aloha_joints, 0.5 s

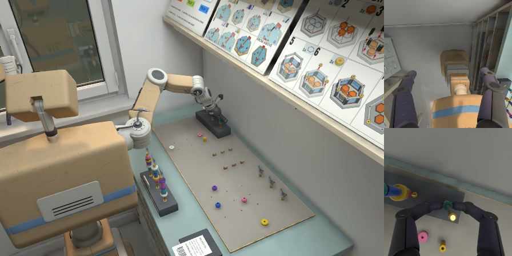R joints 111 27 106 82 43 0 -42, 291 -781 86, 14 -49 -86, -96 -28 0, 14, tips 0 -16 129, 0 14 129. L joints 157 -8 -144 77 -35 75 -88, 397 98 320, 0 0 -100, 0 -100 0, 126, tips 0 75 146, 0 -74 147. Torso joints 474. Base. Camera -953 -87 1001, 77 -32 -56, -42 -91 -5
[2.740, -0.142, -2.505, 1.350, -0.616, 1.317, -1.536, 1.00, 0.000, 0.075, 0.146, 0.000, -0.074, 0.147, 1.940, 0.477, 1.847, 1.436, 0.753, 0.005, -0.733, 0.11, 0.000, -0.016, 0.129, 0.000, 0.014, 0.129, 0.474, 0.000, 0.000, 0.000]

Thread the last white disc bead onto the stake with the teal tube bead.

[2.740, -0.141, -2.505, 1.352, -0.616, 1.316, -1.536, 1.00, 0.000, 0.075, 0.146, 0.000, -0.074, 0.147, 1.937, 0.475, 1.846, 1.438, 0.754, 0.000, -0.731, 0.38, 0.000, -0.034, 0.131, 0.000, 0.032, 0.130, 0.474, 0.000, 0.000, 0.000]
